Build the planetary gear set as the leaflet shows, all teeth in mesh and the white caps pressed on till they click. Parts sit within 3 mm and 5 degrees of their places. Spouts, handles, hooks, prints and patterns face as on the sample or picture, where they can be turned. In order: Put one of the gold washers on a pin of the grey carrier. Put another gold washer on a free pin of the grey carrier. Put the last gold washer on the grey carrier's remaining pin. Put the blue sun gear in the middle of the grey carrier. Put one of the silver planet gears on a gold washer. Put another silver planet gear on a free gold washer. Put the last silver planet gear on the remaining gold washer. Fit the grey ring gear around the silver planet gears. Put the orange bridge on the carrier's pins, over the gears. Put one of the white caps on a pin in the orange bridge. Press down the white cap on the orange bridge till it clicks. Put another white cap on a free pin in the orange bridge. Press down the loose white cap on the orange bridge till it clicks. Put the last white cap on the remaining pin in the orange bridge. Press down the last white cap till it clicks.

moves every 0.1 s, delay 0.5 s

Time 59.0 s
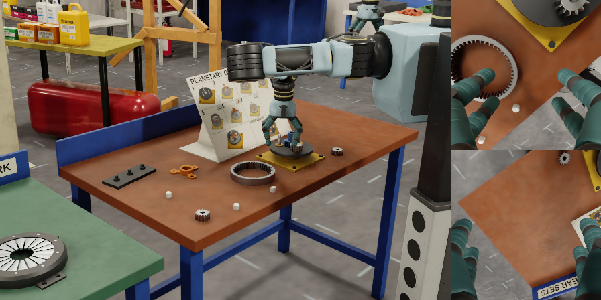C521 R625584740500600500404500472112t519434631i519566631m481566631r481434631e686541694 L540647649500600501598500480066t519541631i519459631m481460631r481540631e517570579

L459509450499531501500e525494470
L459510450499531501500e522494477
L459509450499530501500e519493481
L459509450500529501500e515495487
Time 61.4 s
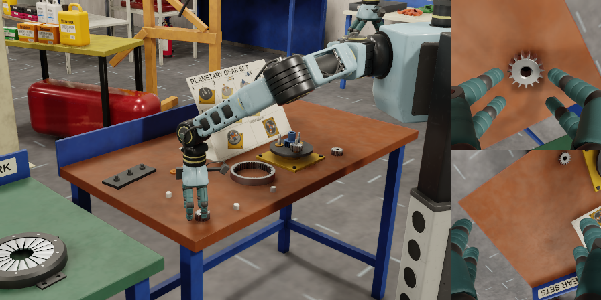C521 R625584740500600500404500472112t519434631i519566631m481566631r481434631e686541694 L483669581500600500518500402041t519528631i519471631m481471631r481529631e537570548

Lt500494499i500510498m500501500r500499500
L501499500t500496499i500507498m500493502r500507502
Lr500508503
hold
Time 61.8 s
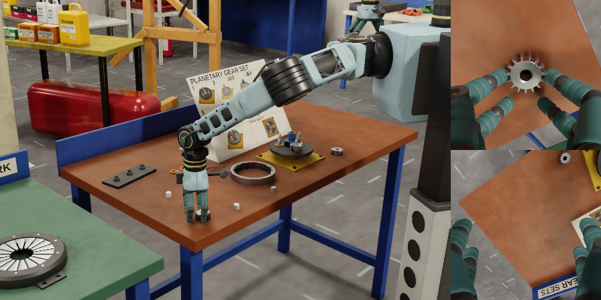C521 R625584740500600500404500472112t519434631i519566631m481566631r481434631e686541694 L483670581500600500519500402034t519525630i519475631m481484629r481517628e537571548

Lr500502501
hold
L501498500
L502490501
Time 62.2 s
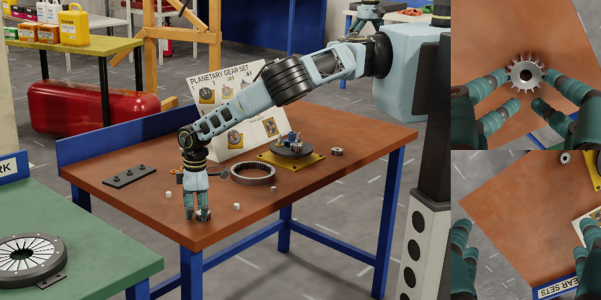C521 R625584740500600500404500472112t519434631i519566631m481566631r481434631e686541694 L483670581500600500519500402035t519525630i519474631m481484628r481517628e537571549

L504481504
L511475517e506491494
L519474533e503493496
L526478545i500509498m500501500r500498499
L528483551t500493498i500511497m500504499r500496498
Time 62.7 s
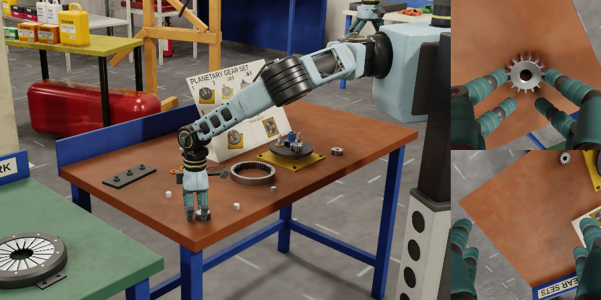C521 R625584740500600500404500472112t519434631i519566631m481566631r481434631e686541694 L483670582500600500518500402035t519525630i519474631m481482629r481518629e537570548

L530487553t500492498i500514496m500506498r500494498
L530488554500501499500t500490498i500516496m500507498r500493498
L531489554t500489497i500518494m500507498r500493498e482504517
L531488554t500487496i500520493m500507497r500493497e481507521
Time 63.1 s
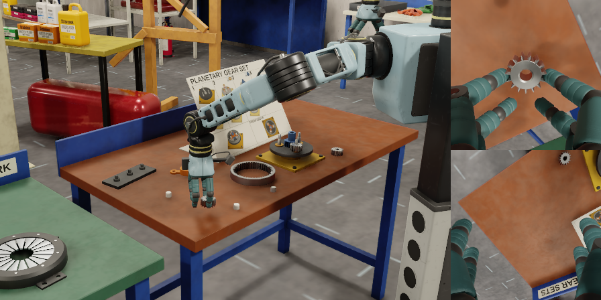C521 R625584740500600500404500472112t519434631i519566631m481566631r481434631e685541694 L489661592499600500519500402035t519525630i519474631m481482629r481518629e538567547

L531488554m500505498r500495498
L530488554501501500500
L530489554t500488497m500501500r500499500
L530489554
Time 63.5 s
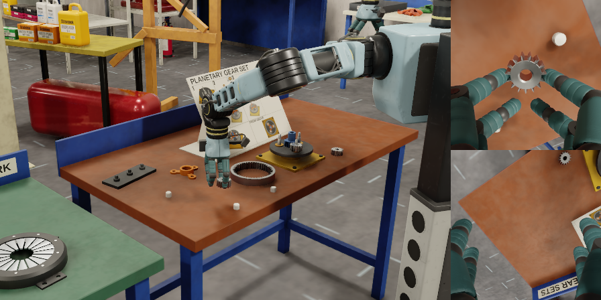C521 R625584740500600500404500472112t519434631i519566631m481566631r481434631e685541694 L501656614499600499518499402034t519525630i519475630m481490626r481510626e533566552

L530489554
L531488554
L531488554
L531488554501501499500
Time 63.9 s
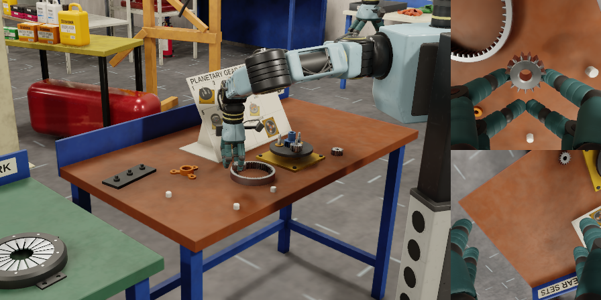C521 R625584740500600500404500472112t519434631i519566631m481566631r481434631e686541694 L510653632499600499517499401033t519524630i519475630m481493625r481507625e525568563

L530488554
L530488554
L531489554
L530490553e502497559
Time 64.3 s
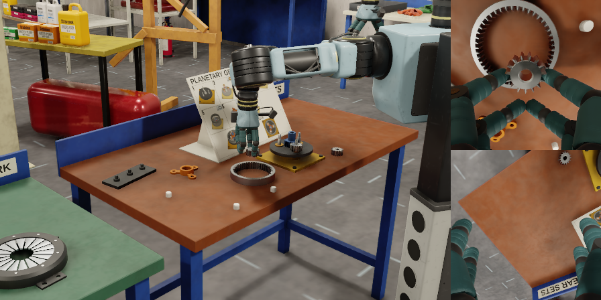C521 R625584740500600500404500472112t519434631i519566631m481566631r481434631e686541694 L523649655499600499517500401033t519524630i519475630m481493625r481508625e517569580

L529492551501501500500e507496558
L526494546
L520500533
L513505520
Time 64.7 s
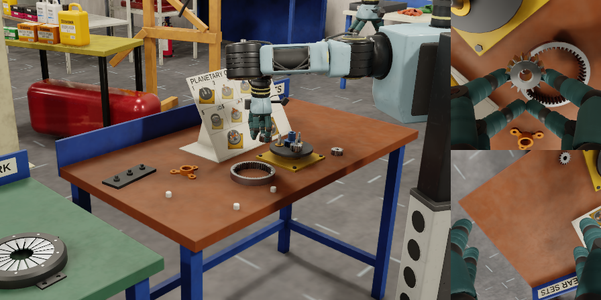C521 R625584740500600500404500472112t519434631i519566631m481566631r481434631e686541694 L534645675500600499516499401033t519524630i519475630m481493625r481508625e514570601

L506505508
hold
hold
hold
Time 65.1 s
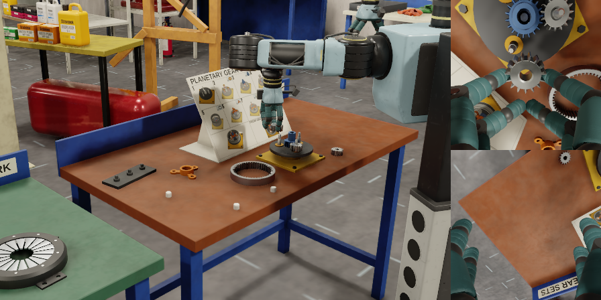C521 R625584740500600500404500472112t519434631i519566631m481566631r481434631e686541694 L542644690500600499516499401033t519524630i519475630m481493625r481507625e517569619

hold
L501504499
L501509499
L501513498
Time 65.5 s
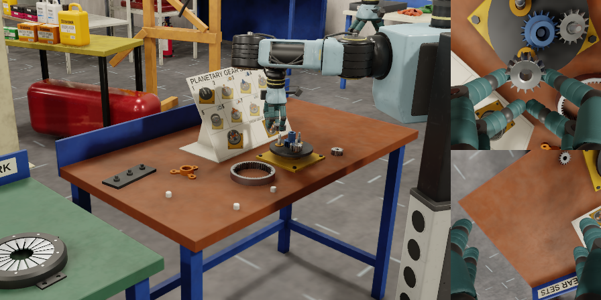C521 R625584740500600500404500472112t519434631i519566631m481566631r481434631e686541694 L543645692500600500516500401033t519524630i519475630m481493625r481507625e518570622

L501514499
L501513499
L501513499
L502513499
L501513499
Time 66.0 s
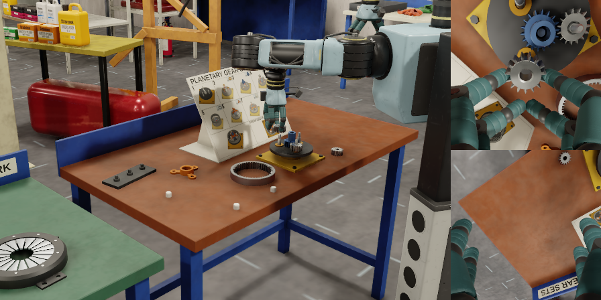C521 R625584740500600500404500472112t519434631i519566631m481566631r481434631e686541694 L543648692500600500516500401033t519524630i519475630m481493625r481507625e518571622

L501512499
L501511499
L501507499
hold
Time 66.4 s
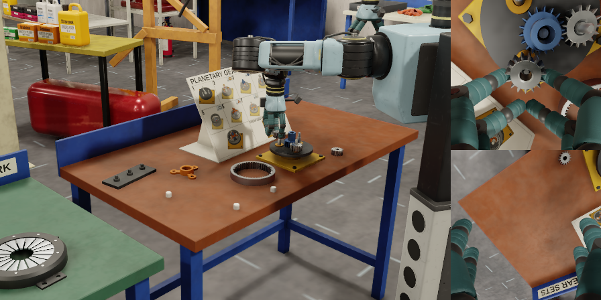C521 R625584740500600500404500472112t519434631i519566631m481566631r481434631e686541694 L543654692500600500516500401033t519524630i519475630m481493625r481507625e519573623

hold
hold
L501499500t500494499i500510498
L501496500t500501500i500501500m500499500r500499500
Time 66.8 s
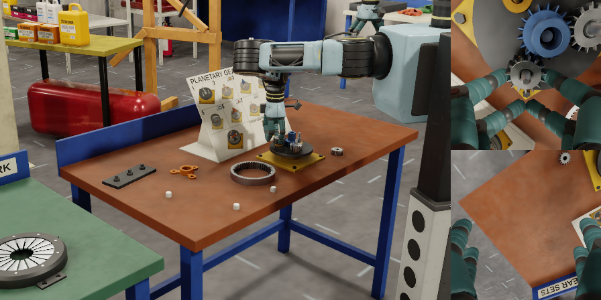C521 R625584740500600500404500472112t519434631i519566631m481566631r481434631e686541694 L543658692500600500516500401033t519524630i519475630m481493625r481507625e519575624

L501487499t500502500i500498500m500498500r500502500
L502476499500501500500t500504500i500496500m500496501r500505501
L506462500500506500500t500510500i500490500m500483503r500518503e498484498
L514455503500512500500t500515500i500485500m500473505r500527505e500482503
L530464507500521501500t500511500i500489500m500475504r500525504
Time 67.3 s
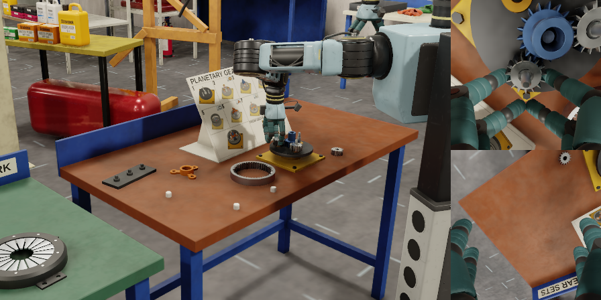C521 R625584740500600500404500472112t519434631i519566631m481566631r481434631e686541694 L543658692500600500515500401035t519525630i519474631m481492625r481507625e519575624

L545479511499528501500m500482502r500518502
L552494513499533500500m500490501
L551501513499534500500
L549505512500535500500r500503500
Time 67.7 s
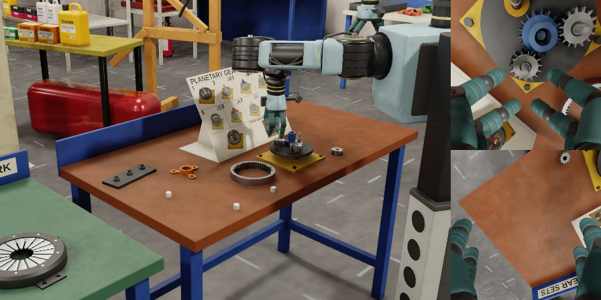C521 R625584740500600500404500472112t519434631i519566631m481566631r481434631e686541694 L545647692500600501509501400054t519536631i519466631m481478629r481522629e519570623

L548507511500535500500m500498500
L548509511500535499500e524504533
L549511511500534499500
L551515512501534499500
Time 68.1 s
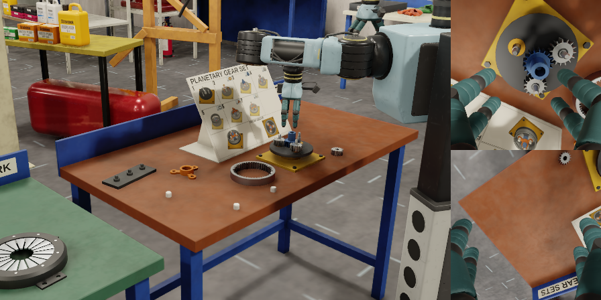C521 R625584740500600500404500472112t519434631i519566631m481566631r481434631e686541694 L562642697499600500470499405065t519541631i519460631m481461631r481539631e523569633

L551521512501533500500
L544531510501525500500
L534539508500516500500
L520537504500508499500e522519512
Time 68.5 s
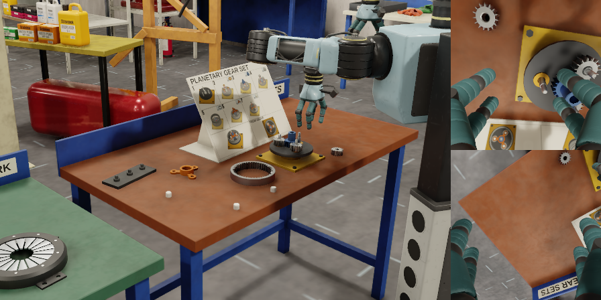C521 R625584740500600500404500472112t519434631i519566631m481566631r481434631e685541694 L581646702499600499428499431065t519541631i519460631m481459631r481541631e532571645

L508529501e513513506
L501517499
hold
hold
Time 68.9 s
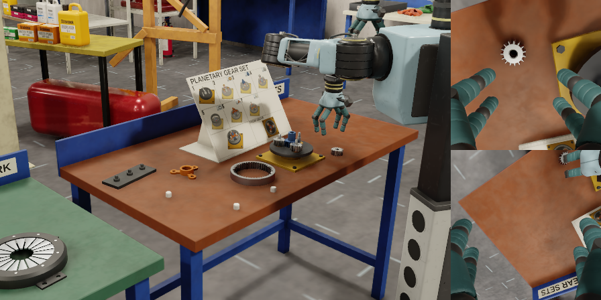C521 R625584740500600500404500472112t519434631i519566631m481566631r481434631e685541694 L596656705499600499411499454065t519541631i519460631m481459631r481541631e543577655

hold
hold
hold
hold
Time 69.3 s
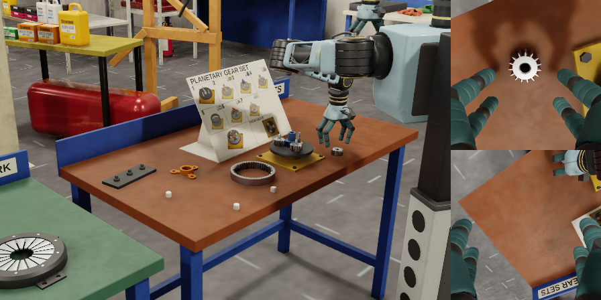C521 R625584740500600500404500472112t519434631i519566631m481566631r481434631e686541694 L598664706500600499410500456065t519541631i519460631m481459631r481541631e547580656

hold
L499499499
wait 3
L502507500501502500500t500487500i500512500m500512500r500487500
L503514501501503500500
L503517500500503500500t500488500i500512500m500512500r500488500
L502516500500502500500t500488500i500512500m500512500r500488500
L501510499t500499500i500502500m500503500r500498500
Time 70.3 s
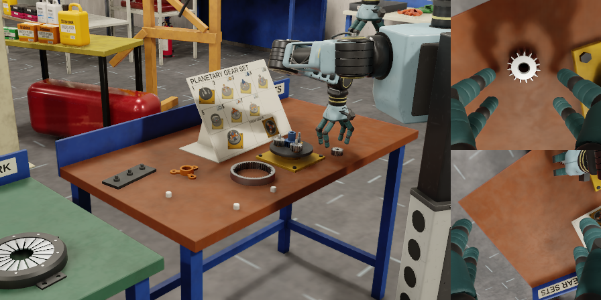C521 R625584740500600500404500472112t519434631i519566631m481566631r481434631e686541694 L597664706500600500410500456065t519541631i519460631m481459631r481541631e546580656

Lt500496499i500509498m500508498r500492498
Lt500491497i500518495m500515495r500485495
Lt500486496i500522493m500519493r500481493
L500500499r500486495
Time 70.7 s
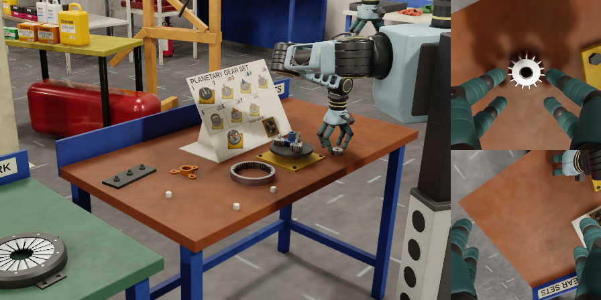C521 R625584740500600500404500472112t519434631i519566631m481566631r481434631e686541694 L598669706500600500409500459038t519526631i519472631m481473631r481527631e548583656

Lt500483495i500523492m500511496r500489496
Lt500488497i500517495m500499501r500501501
Lt500493499i500511498m500492504r500508504
hold
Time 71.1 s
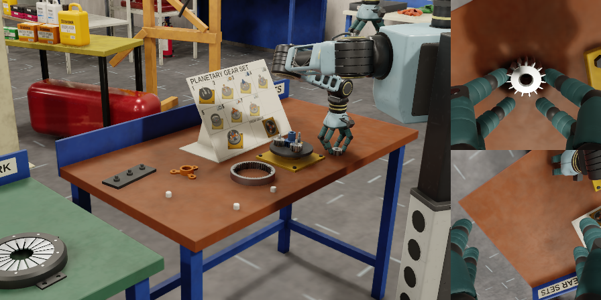C521 R625584740500600500404500472112t519434631i519566631m481566631r481434631e686541694 L598670706500600500409500460033t519525630i519475631m481489626r481510626e549584656

hold
L500491499500502501500t500490498i500516496m500501500r500499500
L500480499500506501500t500488497i500518495m500505498r500495498
L497466498500514500500t500492498i500512497m500499500r500501500
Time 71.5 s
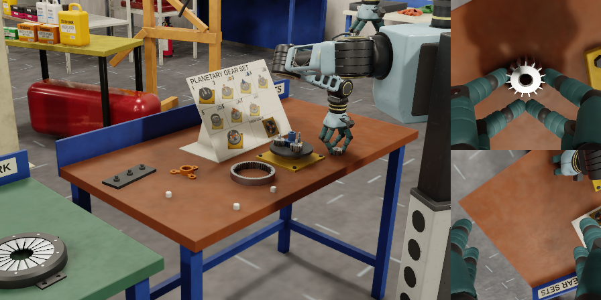C521 R625584740500600500404500472112t519434631i519566631m481566631r481434631e686541694 L598670706500600500409500460034t519524630i519475631m481491626r481509626e549584656

L493458497500522500500
L486456496500527500500i500513496m500498501r500502501e483475493
L479460495500530500500t500490497i500516495m500502499r500498499e481476489
L472466494500531500500t500489497i500519494m500505498r500495498
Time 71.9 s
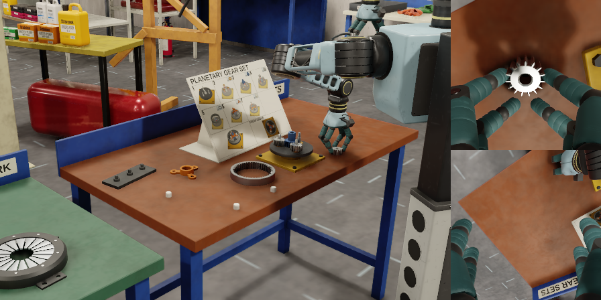C521 R625584740500600500404500472112t519434631i519566631m481566631r481434631e686541694 L598668706499600500407500462034t519524631i519475631m481488628r481512628e548582656

L467472494499532500500t500487496i500521493m500507497r500493497
L463478492499532501500t500486496i500523492m500507497r500493497
L460481492500531501500t500485495i500525491m500507497r500493497
L457486491500529500500
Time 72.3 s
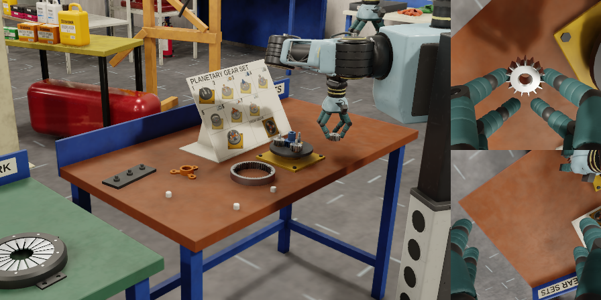C521 R625584740500600500404500472112t519434631i519566631m481566631r481434631e686541694 L594653705500600501400500492034t519524631i519474631m481487628r481513628e541574654

L458491491500525500500m500503499
L469501493499516500500m500503499r500497499
L483509496499508501500
L494510498
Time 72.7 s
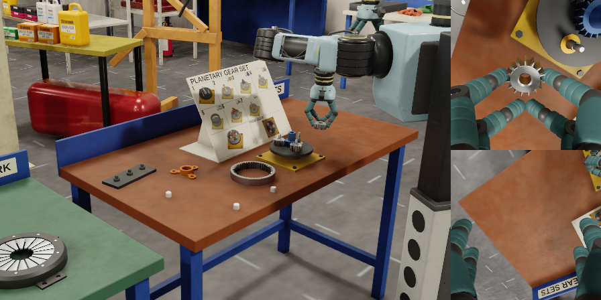C521 R625584740500600500404500472112t519434631i519566631m481566631r481434631e686540694 L580644703500600501405499532033t519524631i519475631m481493625r481507625e533569646

hold
hold
L501499499
hold
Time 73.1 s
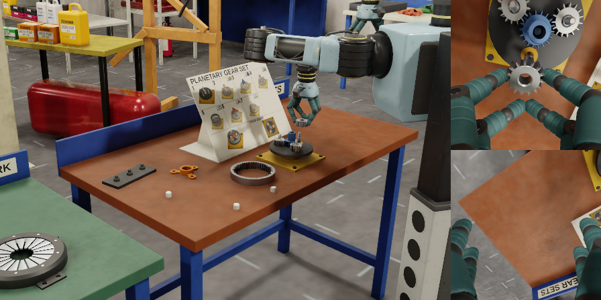C521 R625584740500600500404500472112t519434631i519566631m481566631r481434631e686540694 L568644701500600500416500554033t519523630i519475631m481493625r481506625e527569639

L501500499
L501504499
L501509499e502501503
L501512499500501500500
L501512500
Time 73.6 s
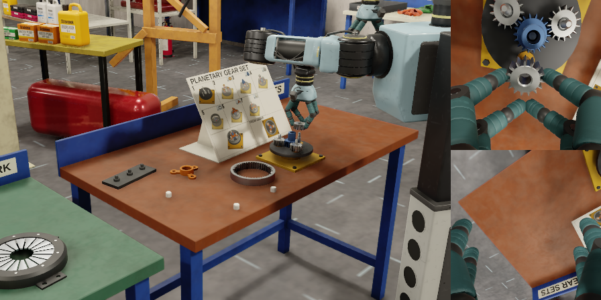C521 R625584740500600500404500472112t519434631i519566631m481566631r481434631e686540694 L567645701500600500416500554033t519523630i519475631m481493625r481506626e527570639

L501512500
L501513499
L501513499
L501513499
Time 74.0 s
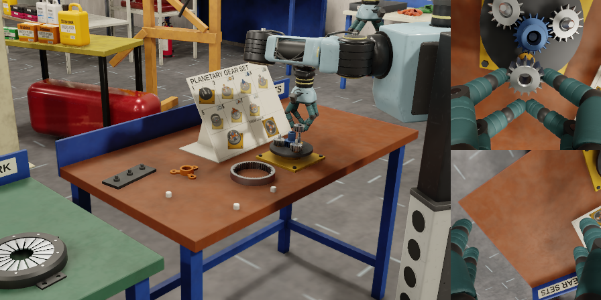C521 R625584740500600500404500472112t519434631i519566631m481566631r481434631e686541694 L567648701500600500416500554033t519523630i519475631m481493625r481506626e527570639

L501512499
L501511499
hold
L500502499
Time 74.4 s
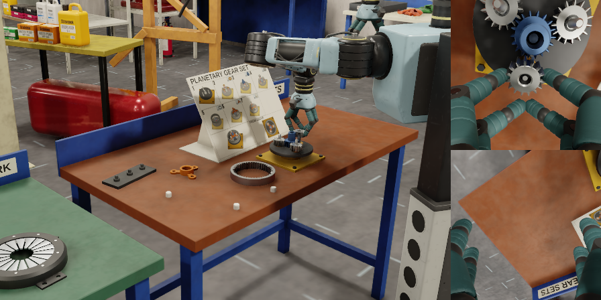C521 R625584740500600500404500472112t519434631i519566631m481566631r481434631e686541694 L567654701500600500416500555033t519523630i519475631m481493625r481506626e528572640

hold
hold
hold
Lt500493498i500513496m500502499r500498499
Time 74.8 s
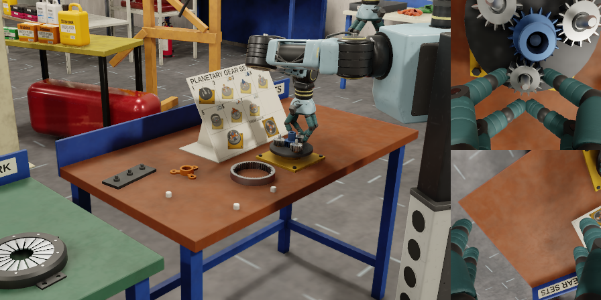C521 R625584740500600500404500472112t519434631i519566631m481566631r481434631e686541694 L568658701500600500416500555033t519523630i519475631m481493625r481506626e529574641

L501496499t500499500i500499500m500501500r500501500
L501488499t500502500i500498500m500498500r500502500
L501477498500499500500t500504500i500496500m500496500r500504500
L499463494500496502500t500509500i500492500m500484503r500516503
L494456488500491503500t500507500i500495500m500481504r500519504e491478490
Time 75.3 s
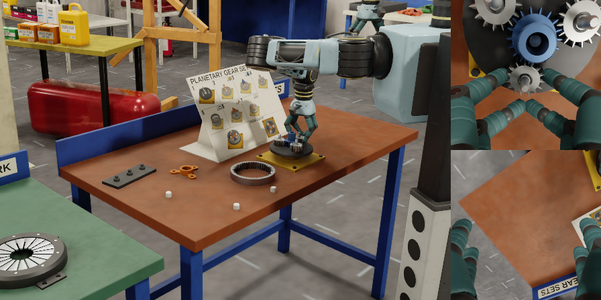C521 R625584740500600500404500472112t519434631i519566631m481566631r481434631e686541694 L567658701500600500416500555033t519524630i519474631m481493625r481506626e529575641

L485464473499484506500t500503500i500498500m500483504r500517504
L476479459498478509500m500488503r500511503
L471494449499472511500r500507502
L469503447499470512500m500496501
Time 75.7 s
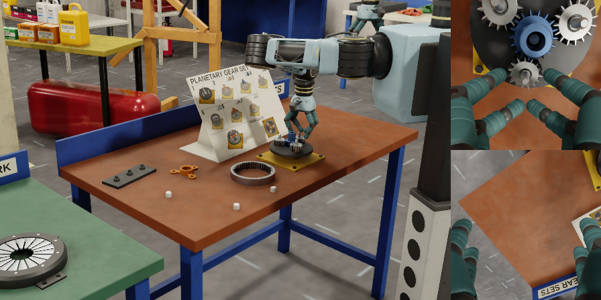C521 R625584740500600500404500472112t519434631i519566631m481566631r481434631e686541694 L567651700499600500415499553043t519529631i519470631m481488626r481512626e527572639

L469508447500468513500r500503500
L469511448501469513500m500498500
L470517449503470513500
L472524450503474512500
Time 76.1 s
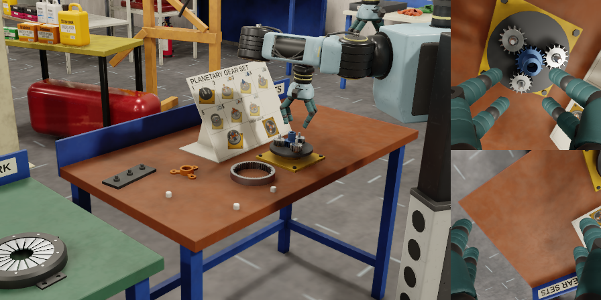C521 R625584740500600500404500472112t519434631i519566631m481566631r481434631e686541694 L559641688490599498405491531049t519532631i519467631m481471631r481529631e521566629

L477533458502481509500
L483538469501488506500
L491535483
L497527493e501505507
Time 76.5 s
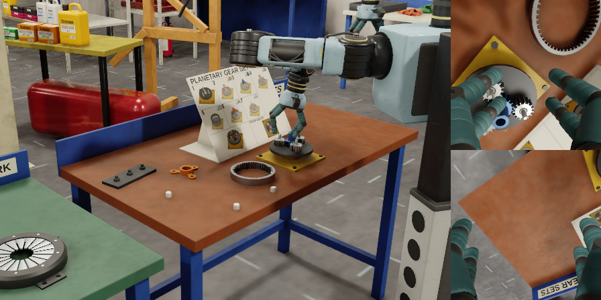C521 R625584740500600500404500472112t519434631i519566631m481566631r481434631e686541694 L547645669476597494403475492049t519532631i519467631m481468631r481532631e516568615

L500516498
hold
hold
hold
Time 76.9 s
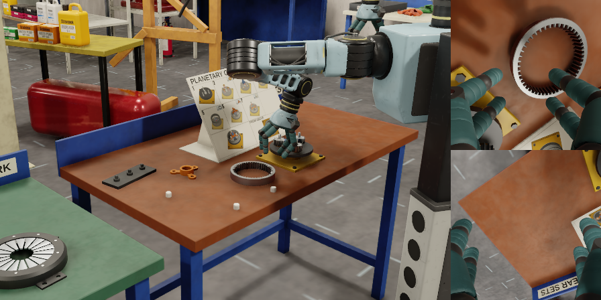C521 R625584740500600500404500472112t519434631i519566631m481566631r481434631e686541694 L540659657469595491409468474049t519532631i519467631m481468631r481532631e515572607

hold
hold
hold
L502499500
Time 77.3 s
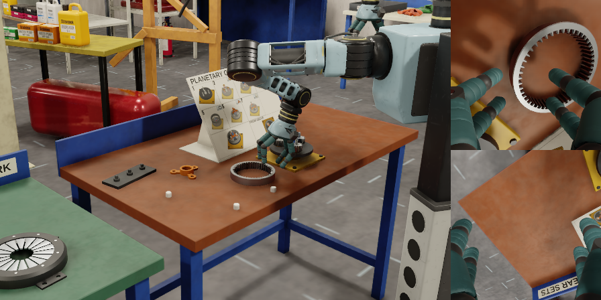C521 R625584740500600500404500472112t519434631i519566631m481566631r481434631e686541694 L539662657469595491409467474049t519532631i519467631m481468631r481532631e515573609

hold
L502499500
hold
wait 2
L501507499t499495501i500505500m500505500r500495500
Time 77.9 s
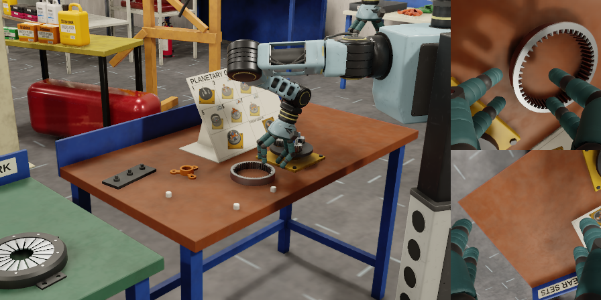C521 R625584740500600500404500472112t519434631i519566631m481566631r481434631e685541694 L540662657469595491409468474049t519532631i519467631m481468631r481532631e515573609

L502515499
L502520499t500495500i500505500m500505500r500495500
L501519499t500494500i500506500m500505500r500495500
L501512499t500494500i500506500m500505500r500495500
Lt500495500i500506500m500505500r500495500
Lt500495500i500505500m500505500r500495500
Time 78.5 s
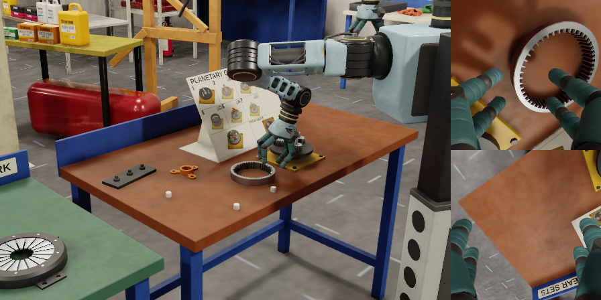C521 R625584740500600500404500472112t519434631i519566631m481566631r481434631e685541694 L540665657469595491409468474042t518528631i519470631m481471631r481529631e516574610

Lt500495500i500505500m500505500r500495500
Lt500495500i500505500m500505500r500495500
Lt500494500i500505500m500505500r500495500
Lt500495500i500505500m500505500r500495500
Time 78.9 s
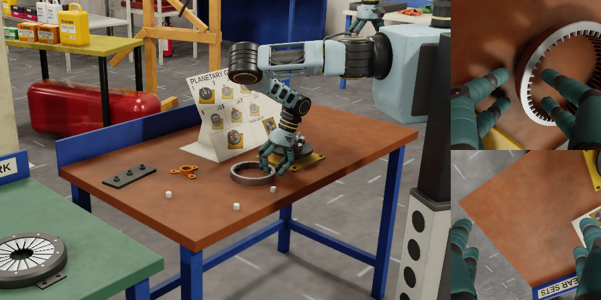C521 R625584740500600500404500472112t519434631i519566631m481566631r481434631e686541694 L540669657469595491409468474030t518522631i519476631m481476631r481524631e516575613

Lt500494500i500505500m500505500r500495500
Lt500500499i500505500m500505500r500495500
Li500500499m500500501r500495500
Lt500492497i500508497m500507497r500493497
